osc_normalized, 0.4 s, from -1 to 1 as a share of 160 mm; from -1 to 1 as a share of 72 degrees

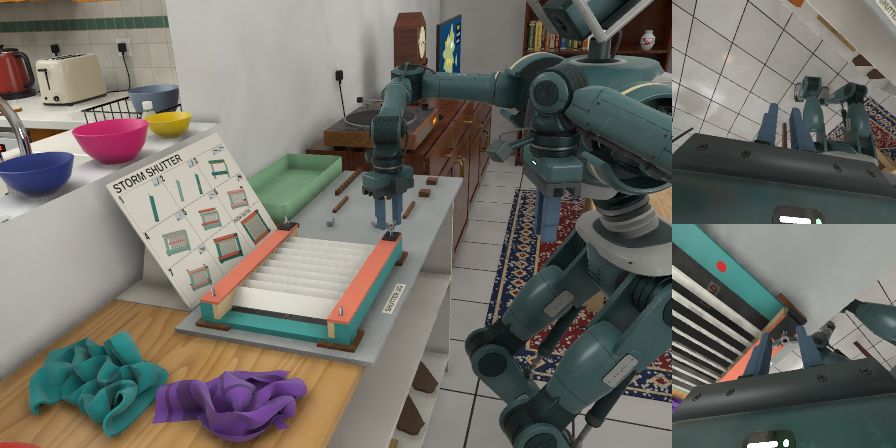R 421 -99 104, -1 1 -100, -86 -52 0, 34. L 255 330 253, 0 0 -100, -8 -100 0, 18. Base. Camera 613 1101 616, -6 -92 -39, -100 8 -5

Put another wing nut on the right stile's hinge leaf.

[0.000, 0.000, -0.030, 0.000, 0.000, 0.000, 1.00, 0.000, 0.000, 0.000, 0.000, 0.000, 0.000, 0.68, 0.000, 0.000, 0.000]
